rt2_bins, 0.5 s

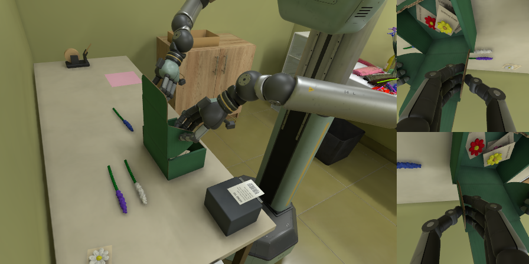R 568 -150 185, 61 34 -72, -35 93 14, 0, tips 0 -9 144, 23 7 146, 0 7 146, -23 8 147. L 563 60 183, 60 -35 -72, 36 92 -15, 0, tips 0 11 143, 23 -4 145, 0 -5 146, -23 -7 146. Base. Camera 840 545 602, -46 -67 -59, -86 50 10

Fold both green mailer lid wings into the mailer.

0 124 139 126 150 125 83 255 128 127 128 128 128 128 128 128 128 128 127 128 124 118 127 106 125 173 255 128 129 129 128 128 128 128 129 127 128 128 128 128 128 128
